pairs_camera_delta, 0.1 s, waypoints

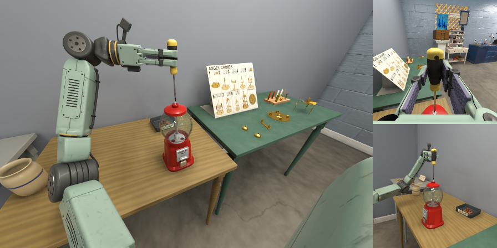R -50 -216 405, 98 -3 21, 19 54 -82, 31. Base. Camera 522, 0 -84 -55

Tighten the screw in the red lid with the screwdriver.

position x=+0 y=+1 z=-1 rotation rx=+0.0 ry=-16.0 rz=-10.4 grip=-12 | base forward=+0 left=+0 turn_left=+0.0
